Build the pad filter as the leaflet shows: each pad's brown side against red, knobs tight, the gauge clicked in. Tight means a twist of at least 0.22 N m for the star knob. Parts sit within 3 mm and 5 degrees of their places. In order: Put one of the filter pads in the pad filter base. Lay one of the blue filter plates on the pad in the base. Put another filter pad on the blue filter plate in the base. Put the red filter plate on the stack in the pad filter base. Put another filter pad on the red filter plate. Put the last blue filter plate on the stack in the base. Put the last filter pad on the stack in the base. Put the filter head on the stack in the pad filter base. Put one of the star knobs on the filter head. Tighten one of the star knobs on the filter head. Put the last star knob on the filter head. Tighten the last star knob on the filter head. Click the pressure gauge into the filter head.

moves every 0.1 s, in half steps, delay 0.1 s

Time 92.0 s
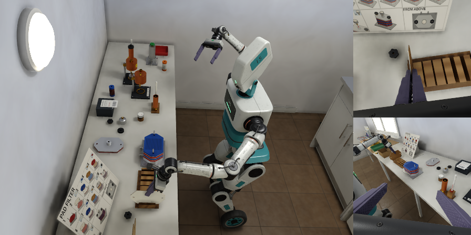C543 R567795708455549426428528563128e657806744 L491860486459591499498500600003e593811493

L527396502e511456493
L525400505502500501500e509458495
L514416514505498512500e519476487
L501436527512496523500e536498478
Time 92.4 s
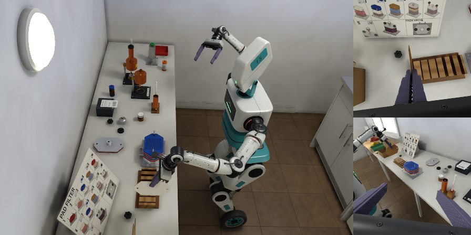C543 R567795708455549426428528563128e657807744 L497836488455590500497499600003e597803490

L490458534514494530500e542512475
L485474540514492533500e547520475
L486484548514490533500
L489490553516490531500
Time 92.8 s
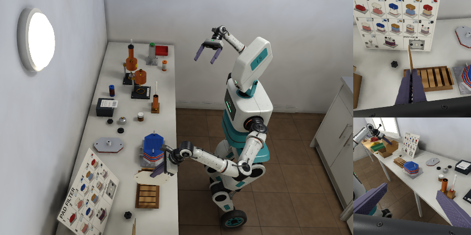C543 R567795708455549426427528563128e657806744 L494829496435576505492487599003e606807485

L491494558517488530500
L492498559517484530500
L494500560518482528500
L497504560519482527500
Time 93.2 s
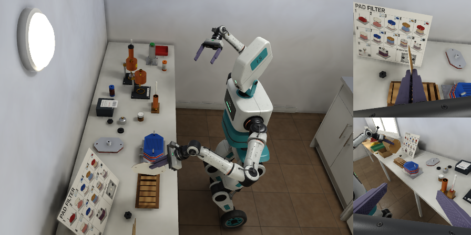C543 R568795708455549426427528563128e657806744 L493828508421561505486475596003e614811482

L500506560519480524500
L501508561520480522500
L502510559522480521500
L504512558525480521500
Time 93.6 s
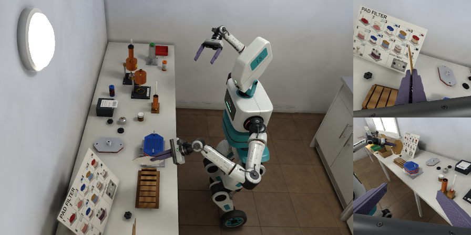C543 R568795708455549426427528563128e657806744 L493830521411545500479458588003e615816483

L504514558525480521500
L504514558525480521500e470538517
L505516556525480521500e464544524
L508518556526480519500e457550532
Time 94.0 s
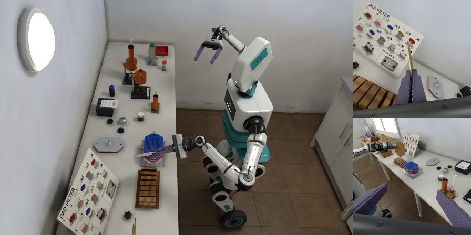C543 R568795708455549426428528563128e657806744 L494833535405530492474437573003e609825486

L509520555526480519500
L507520553526480519500
L507524553526480519500
L508526556526482519500
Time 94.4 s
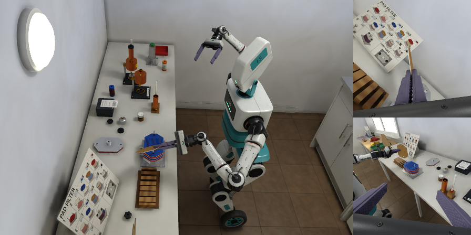C543 R568795708455549426428528563128e657806744 L496837546403520484474422557003e599839496

L508528556526482519500e466564565
L509528555527482518500e471560569
L509532557527484518500e478562573
L509536557527484520500e484558575
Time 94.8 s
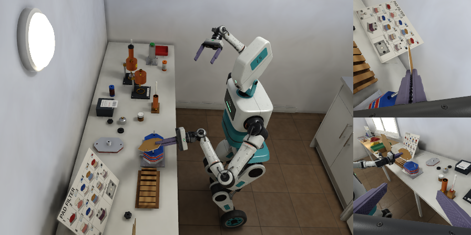C543 R567795708455550426428528563128e657806744 L498844558404512474479409536003e593853512

L511534556527484520500
L509534557526486519500e500558587
L508536556526486519500e517566595
L509534552526486519500e527562598
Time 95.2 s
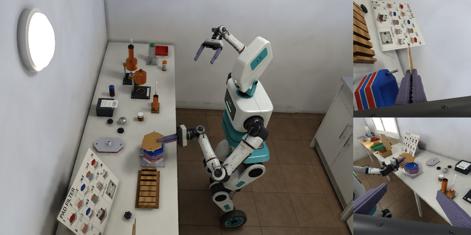C543 R568795708455550426428528563128e657806744 L500853573407503463492401512003e593866531

L509528542521490515500e521542578
L507520532515492510500e516526555
L503510515e511514530
L500502506502500501500
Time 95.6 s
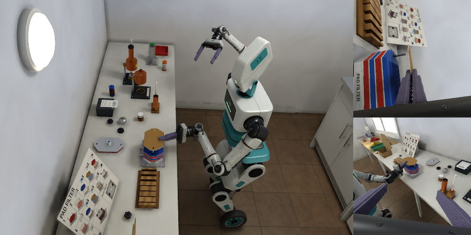C543 R568795708455549426428528563128e657806744 L501857580410500457500400500003e597873544

hold
hold
hold
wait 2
L498502499
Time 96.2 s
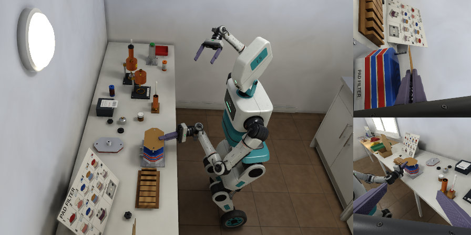C543 R568795708455549426427528563128e657806744 L501857580410500457500400500003e597873544

hold
hold
hold
L500510500500498500500
L499520502
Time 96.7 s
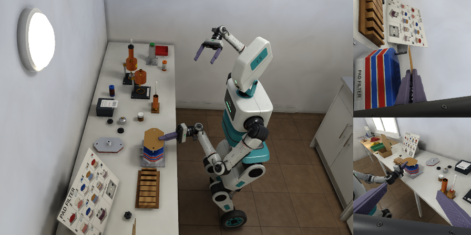C543 R568795708455549426428528563128e657806744 L501858580410500457500400500003e597873544

L499522502501500496500
L499522502501500490500
L500518500500500487500
L500516500500500484500
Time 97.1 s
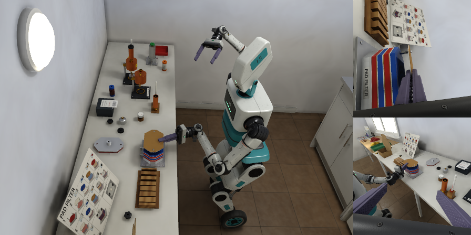C543 R568795708455549426428528563128e657806744 L501863580410504457495400500003e598874545

L500514500500500484500
L500512500500500487500
L500506500501500493500
hold
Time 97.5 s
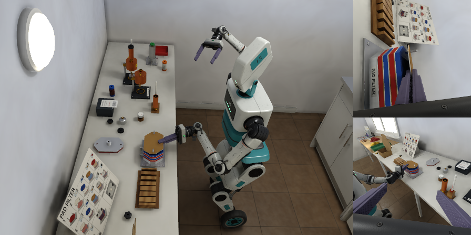C543 R568795708455549426428528563128e657806744 L501865580411514457485401500003e598874546

hold
L500500500500500500510
hold
hold
hold
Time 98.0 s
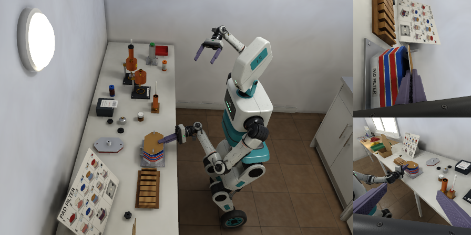C543 R568795708455549426428528563128e657806744 L501865580411514457485401499013e598874547

hold
hold
L512502505e498500499
L530498514e510508506
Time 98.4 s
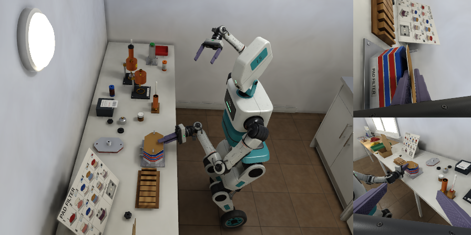C543 R567795708455549426428528563128e657806744 L501865580411514457485401499013e598874546

L546496523e532520521
L553492524500502497500e537520521
L542490506499508492500
L521492484499516483500
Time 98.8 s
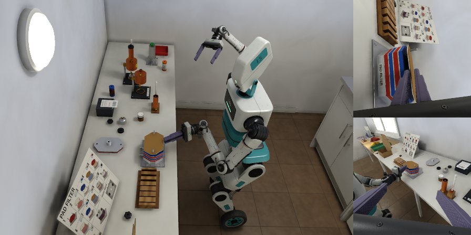C543 R568795708455549426427528563128e657806744 L512863583410518461480402500013e604877548

L507494470496520476540
L505494465496524473540
L506496465496526473540
L507498464495526472540
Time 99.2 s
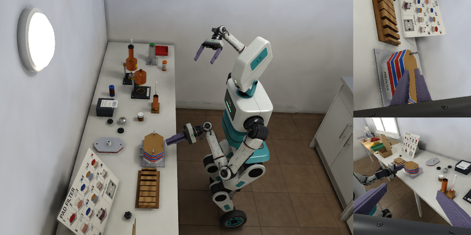C543 R568795708455549426427528563128e657806744 L513862577409533475464407507036e606876536

L505500463493524474524e496474436
L507502464492524475500e494470435
L508502462491524474500
L508502462491526474500
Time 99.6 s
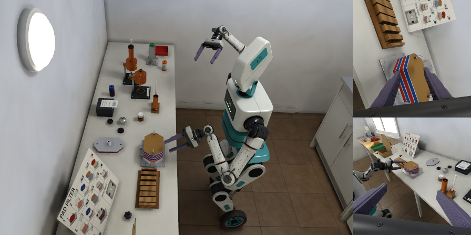C543 R568795708455549426427528563128e657806744 L515862567415552491447418523060e606870522

L508504462489526475500
L511506462487524476500
L511504462487524476500
L511504462485526477500
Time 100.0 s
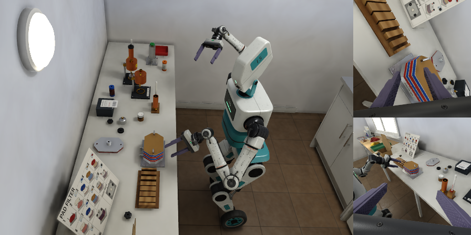C543 R568795708455549426427528563128e657806744 L517863560424565499440430539060e606862511

L512506461485526477500
L511506459482524477500
L511506459481524479500
L509504458481526479500
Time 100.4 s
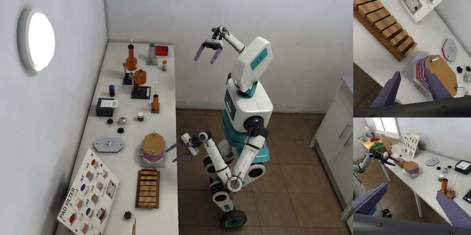C543 R567795708455549426428528563128e657806744 L519864551436576504440446559060e606853502

L510504457480526480500
L510504457480524483500
L510504457480524483500
L510504457477524484500
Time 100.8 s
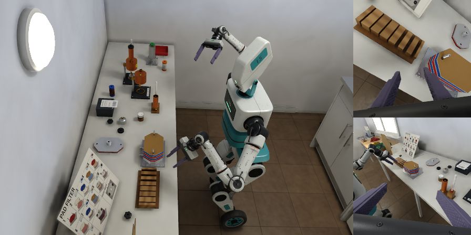C543 R568795708455549426427528563128e657806744 L522865540449586502448467579060e605846497

L509502455476524485500
L509502455475526487500
L509502455476526488500
L509500455476524488500
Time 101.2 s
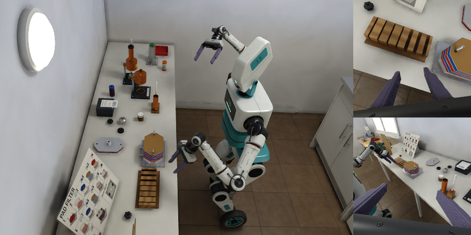C543 R568795708455549426427528563128e657806744 L524865530458590495463488592060e605840494

L507500461478520492500
L504500470482516493500
L504500480488510495500
hold
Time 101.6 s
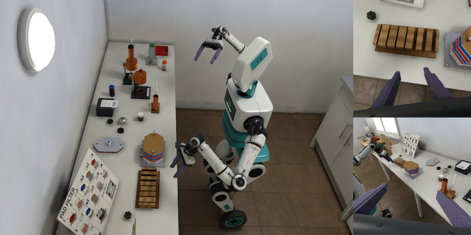C543 R567795708455549426428528563128e657806744 L525865524461591489473500596060e605837492

hold
hold
R498500499
R497496495497498500500
R492490485494496500500
